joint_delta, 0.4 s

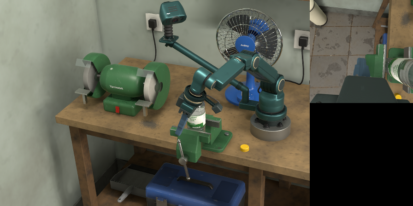R joints 14 41 55 -22 79 79, 344 -211 962, 0 -38 -93, -100 0 0, 0. Camera 1614 407 1888, -76 -42 -50, -45 89 -7

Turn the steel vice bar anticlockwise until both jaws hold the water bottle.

R567575465520445445501
